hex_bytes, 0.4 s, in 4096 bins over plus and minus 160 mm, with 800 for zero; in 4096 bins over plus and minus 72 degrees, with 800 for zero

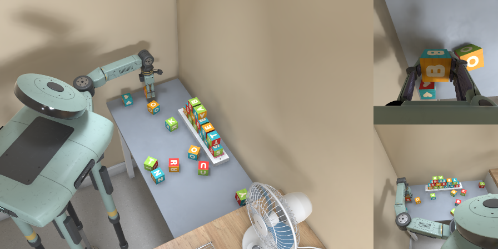R -233 1548 1610, -1 100 1, 35 1 -94, 50. Camera 1620, -1 75 66, 100 1 0

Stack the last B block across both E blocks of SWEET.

9AEBBB4288068065FBA68
